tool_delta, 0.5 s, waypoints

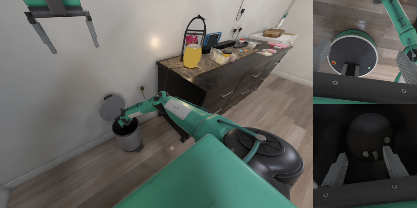R -280 807 561, -22 95 23, 76 2 65, 60. L -259 98 372, 0 100 0, 83 0 56, 110. Camera 1168, 0 69 72, 100 0 0

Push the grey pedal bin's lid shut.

R507500482500500500460 L499500500
